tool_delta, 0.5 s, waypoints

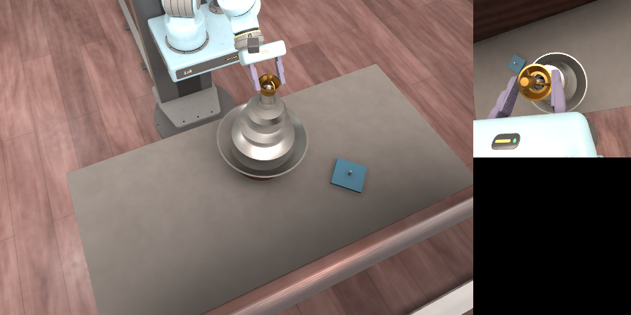R 59 628 555, 25 65 -71, -94 -1 -34, 52. Base. Camera 991, 1 87 49, 100 -1 0

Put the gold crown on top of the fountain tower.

R495499505500500500490
